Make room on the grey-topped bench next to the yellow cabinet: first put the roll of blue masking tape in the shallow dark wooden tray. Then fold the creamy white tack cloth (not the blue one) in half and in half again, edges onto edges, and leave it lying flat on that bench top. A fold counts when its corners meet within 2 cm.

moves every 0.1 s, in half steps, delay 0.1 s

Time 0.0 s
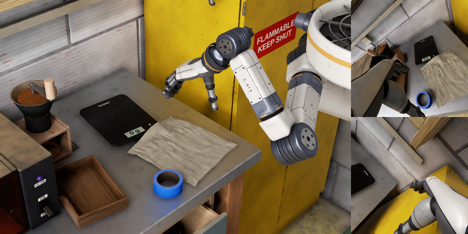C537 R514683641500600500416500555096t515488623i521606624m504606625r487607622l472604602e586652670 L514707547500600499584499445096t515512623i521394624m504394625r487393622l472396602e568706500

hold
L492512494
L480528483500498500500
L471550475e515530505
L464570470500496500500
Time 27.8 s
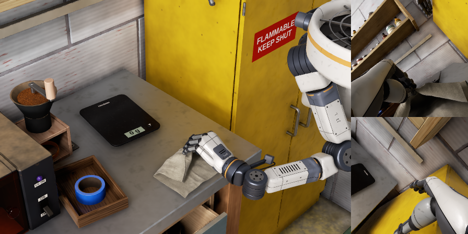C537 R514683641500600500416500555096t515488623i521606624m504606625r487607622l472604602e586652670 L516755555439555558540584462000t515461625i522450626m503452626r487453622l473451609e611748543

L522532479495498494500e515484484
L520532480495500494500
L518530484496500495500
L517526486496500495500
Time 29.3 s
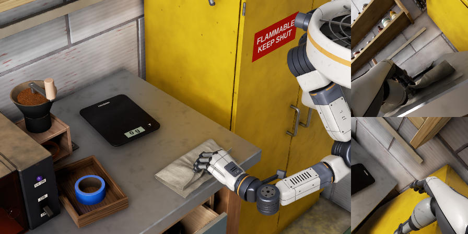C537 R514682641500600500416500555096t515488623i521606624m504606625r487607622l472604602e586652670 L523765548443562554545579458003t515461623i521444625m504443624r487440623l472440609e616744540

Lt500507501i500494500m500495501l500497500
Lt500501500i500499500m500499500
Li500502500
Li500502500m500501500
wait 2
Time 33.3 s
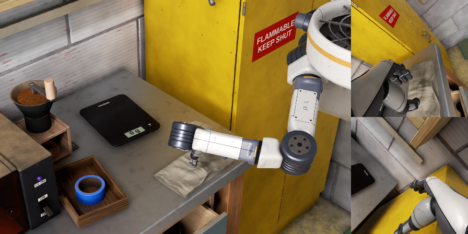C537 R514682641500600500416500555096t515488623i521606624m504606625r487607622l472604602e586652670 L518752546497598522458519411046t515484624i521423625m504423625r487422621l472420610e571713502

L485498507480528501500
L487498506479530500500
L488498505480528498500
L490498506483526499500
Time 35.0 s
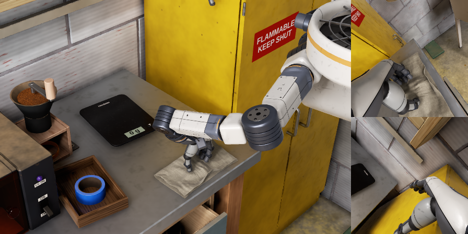C537 R514682641500600500416500555096t515488623i521606624m504606625r487607622l472604602e586652670 L518767554501600500431501428046t515484624i521423625m504423625r487421621l472420610e550699506

L500508500
hold
hold
L500504500
L500506500t500501501
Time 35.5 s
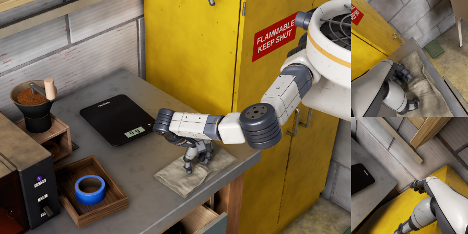C537 R514682641500600500416500555096t515488623i521606624m504606625r487607622l472604602e586652670 L518769555501600501431501428046t515484624i521423625m504423625r487421621l472420610e549698506

L500506500
hold
Lm500499500
hold
Lt499501500i500499500
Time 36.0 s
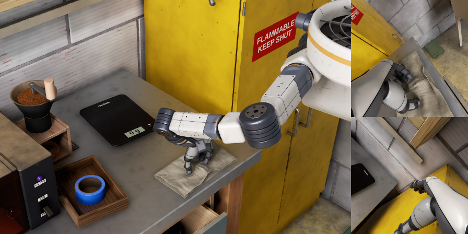C537 R514682641500600500416500555096t515488623i521606624m504606625r487607622l472604602e586652670 L518769555500600501431501427046t516484625i521422625m504422625r487421621l472420610e549698506

Lm499499500
Lt499495500i500505500m500504500r500505500l500504500
hold
Lm500505500r500505500
Lt500495500i500505500m500505500r500505500l500504500
Lt500495499i500505500m500505500r500505500
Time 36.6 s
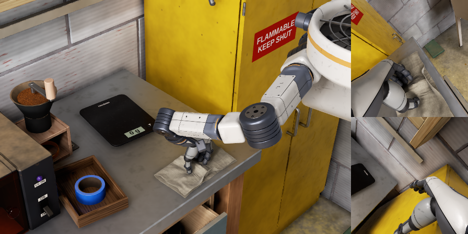C537 R514682641500600500416500555096t515488623i521606624m504606625r487607622l472604602e586652670 L518769555500600501431501427040t515482625i521426625m504427625r487427621l472424610e549698506

Lt500494499i500505500m500505500r500505500l500504500
Lt500494500i500505500m500505500r500505500l500505500
Li500505500m500505500r500505500l500505500
Lt500496500i500505500m500505500r500505500l501506500
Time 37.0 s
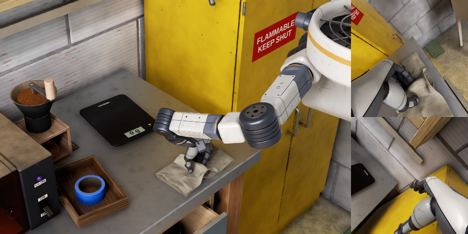C537 R514682641500600500416500555096t515488623i521606624m504606625r487607622l472604602e586652670 L518769555501600501431501427029t515477625i521432626m504434625r487434622l472431610e549698506

Lt500494500i500506500m500505500r500505500l501506500
Lt500494500i500506500m500505500r500505500l500506500
Lt500494500i500506500m500505500r500505500l500506500
Lt500494500i500506500m500505500r500505500l500506500
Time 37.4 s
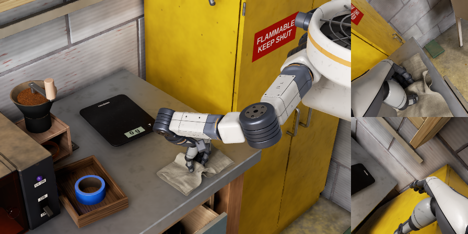C537 R514682641500600500416500555096t515488623i521606624m504606625r487607622l472604602e586652670 L518768555500600501431501427020t515473625i521438626m504439625r487439622l472437610e549698506

Lt500493500i500506500m500505500r500505500l500506500
Lt501493500i500507500m500505500r500505500l500506500
Lt501493499i500507499m500505500r500505500l500506500
Lt501492499i500507499m500505500r500505500l500506500
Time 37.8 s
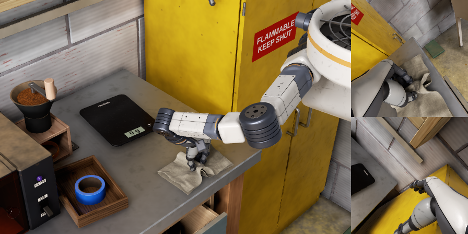C537 R514682641500600500416500555096t515488623i521606624m504606625r487607622l472604602e586652670 L518768555500600501431501427007t515467625i521444626m504445625r487446622l472445610e549698506

Li500507499m500505500r500505500l500506499
Lt500494500m500505500r500505500
Lt500497500
Lt502480493i498511496m500506497
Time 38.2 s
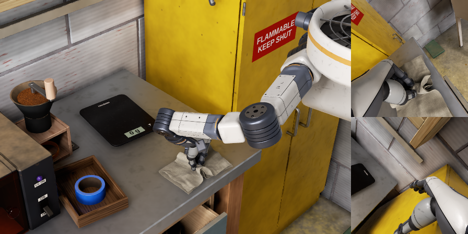C537 R514682641500600500416500555096t515488623i521606624m504606625r487607622l472604602e586652670 L518768555501600501431501427000t515464625i522449626m504449626r487452622l472451609e549698506

Lt505463482i497520491m501511494
Lt507452471i497527486m502514492
Lm502514492
hold
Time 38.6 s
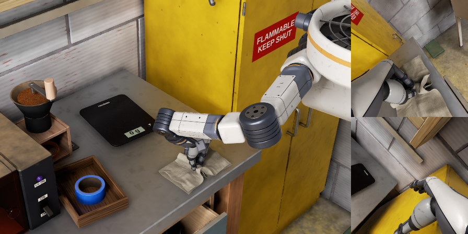C537 R514682641500600500416500555096t515488623i521606624m504606625r487607622l472604602e586652670 L518769555500600501431501427000t515463625i521450626m503451625r487453622l472451609e549698506

Lm503513493
Li497527485
hold
Lt507453472
Li496528485
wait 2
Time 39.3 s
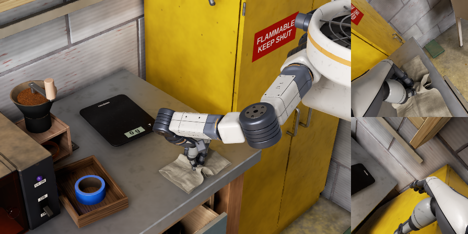C537 R514682641500600500416500555096t515488623i521606624m504606625r487607622l472604602e586652670 L518769555500600501431501427000t515461625i522449626m503451625r487453622l472451609e549698506

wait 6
L503504497
L503494497
L503478497
L501462502
L500454500m502514493
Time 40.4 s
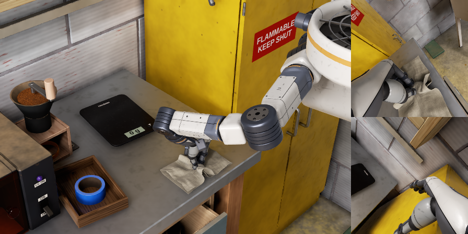C537 R514683641500600500416500555096t515488623i521606624m504606625r487607622l472604602e586652670 L518766555501600501431501428000t515461625i522449626m503452625r487453622l472451609e551699506

L500456500
L500466500m502514492
L500482500t506454472
L500494500
